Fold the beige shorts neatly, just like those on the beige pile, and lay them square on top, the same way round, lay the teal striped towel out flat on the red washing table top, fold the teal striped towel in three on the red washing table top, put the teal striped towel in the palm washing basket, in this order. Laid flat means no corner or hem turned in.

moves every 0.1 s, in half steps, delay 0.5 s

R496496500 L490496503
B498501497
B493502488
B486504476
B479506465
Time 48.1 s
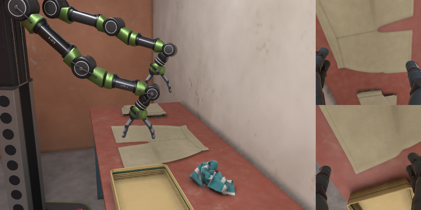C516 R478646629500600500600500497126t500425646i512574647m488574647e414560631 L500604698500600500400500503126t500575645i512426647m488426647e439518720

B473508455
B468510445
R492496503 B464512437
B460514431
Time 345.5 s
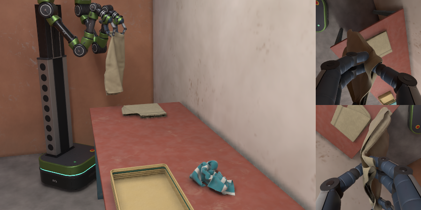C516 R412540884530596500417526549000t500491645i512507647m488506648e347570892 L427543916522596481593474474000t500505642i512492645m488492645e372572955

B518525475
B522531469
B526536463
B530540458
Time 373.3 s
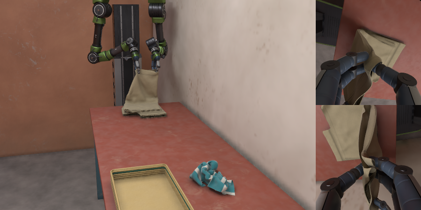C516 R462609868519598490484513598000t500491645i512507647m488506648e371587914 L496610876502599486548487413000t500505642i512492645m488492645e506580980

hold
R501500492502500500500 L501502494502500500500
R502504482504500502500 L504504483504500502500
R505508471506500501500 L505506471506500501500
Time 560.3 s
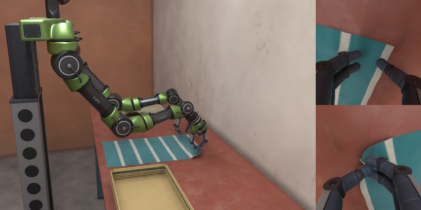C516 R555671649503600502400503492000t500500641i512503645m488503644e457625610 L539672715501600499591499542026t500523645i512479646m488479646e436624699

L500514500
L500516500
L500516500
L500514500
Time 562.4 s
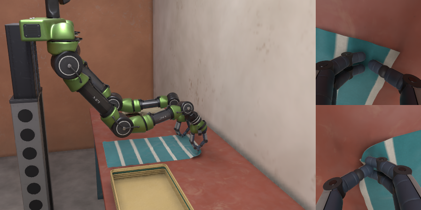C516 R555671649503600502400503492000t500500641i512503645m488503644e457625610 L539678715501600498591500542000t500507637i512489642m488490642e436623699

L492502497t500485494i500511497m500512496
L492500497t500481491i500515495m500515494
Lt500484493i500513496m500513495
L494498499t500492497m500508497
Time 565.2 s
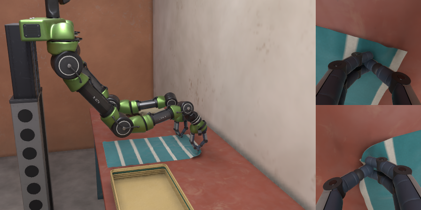C516 R555671649503600502400503492000t500500641i512503645m488503644e457625610 L536678713501600498591500542000t500501644i512499646m488499646e433626699

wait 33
L498496500t500481488i500516491m500516491
L500490500t500490494i500508495m500509495
L500486500t500508500i500493500m500493500
L500486500t500506501i500495500m500495500
L500490500t500513501i500488500m500488500
L502492502498500502500t500506502i500494501m500494501
L504494502t500512501i500488501m500488501
L506494503t500504500i500496500m500496500
L506496503498500502500t500511500i500489500m500489500
L509494505498500504500t500502500i500497500m500497500
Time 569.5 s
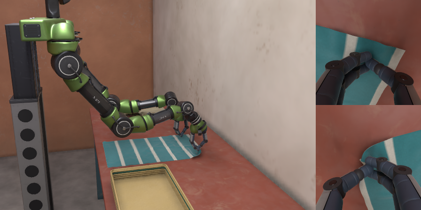C516 R555671649503600502400503492000t500500641i512503645m488503644e457625610 L536676713501600498591500542000t500505644i512496646m488496646e433626699

L511496507t500510500i500490500m500490500
L511498507t500511500i500489500m500489500
L509502505
L504506502
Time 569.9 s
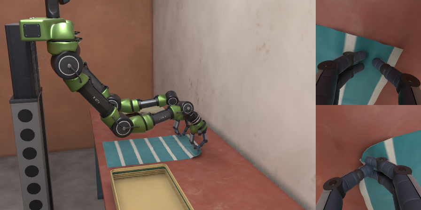C516 R555671649503600502400503492000t500500641i512503645m488503644e457625610 L537675713499600498591502542014t500517646i512485646m488485647e436624699

L500510500i500497500
L500512500
L500512500
L500510500
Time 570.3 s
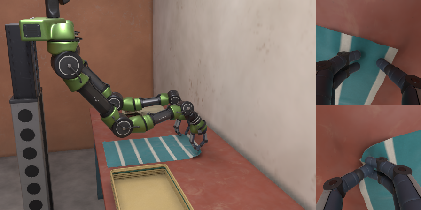C516 R555671649503600502400503492000t500500641i512503645m488503644e457625610 L539675715497600497591504542031t500525646i512477646m488477647e438622700

L498506498
L498506498t500501500
L498506498498502502500
hold
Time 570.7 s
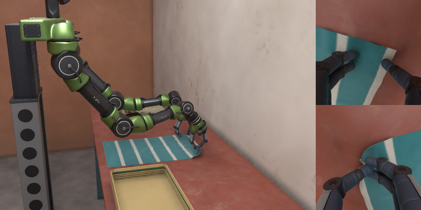C516 R555671649503600502400503492000t500500641i512503645m488503644e457625610 L540677715497600497591504542043t500531646i512470646m488470647e439621700

Lt500502500
L496506498500500502500
Lt500503501
hold
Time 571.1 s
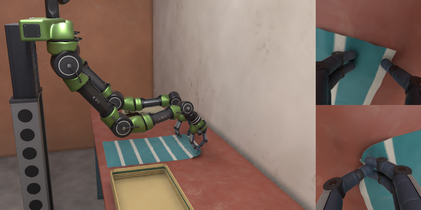C516 R555671649503600502400504492000t500500641i512503645m488503644e457625610 L540678715498600497591503542042t500530645i512470646m488470647e439621700

L496504498
Lt500502501
L494506497t500497500i500503500m500503500
L494506497498500502500t500498500
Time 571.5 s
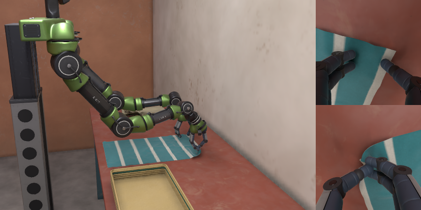C516 R555671649503600502400503492000t500500641i512503645m488503644e457625610 L540678715498600497591503542042t500530645i512470646m488470647e439621700

L491506495t500496499i500504499m500504499
L489504495t500489497i500508498m500509498
L489504495t500500501i500501500m500501500
L490504497498500504500t500495499i500505499m500505499
L490502497t500501502i500500501m500501501
Lt500499500i500501500m500502500
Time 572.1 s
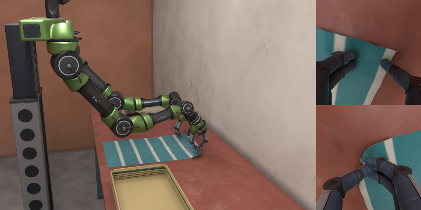C516 R555671649503600502400503492000t500500641i512503645m488503644e457625610 L540678715498600497591503542039t500529645i512472646m488473647e439621700

L492504497t500492499i500506499m500506499
L490504497t500498502i500503501m500504501
L489504495498500504500t500499502i500503501m500503501
Lt500499502i500502501m500503501
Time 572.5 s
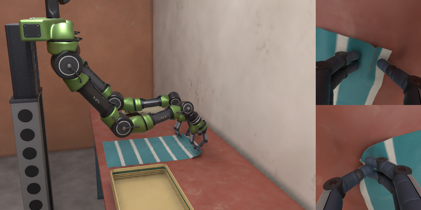C516 R555671649503600502400503492000t500500641i512503645m488503644e457625610 L539678714497600497591504542030t500524644i512476646m488477646e439622700

L490504497t500499500i500501500m500501500
L490506497498500504500t500491497i500507498m500507498
L492506497t500483493i500513495m500514495
Lt500499501i500501500m500502500
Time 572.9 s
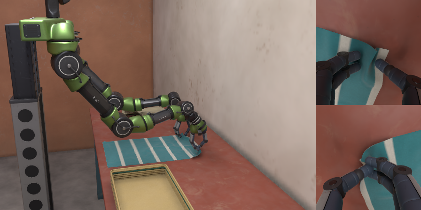C516 R555671649503600502400503492000t500500641i512503645m488503644e457625610 L538678714496600496591505542021t500519644i512480646m488481646e438622700

Lt500496499i500504499m500505499
Lt500494498i500506499m500506498
Lt500496499i500505499m500505498
Lt500500501i500502500m500502500
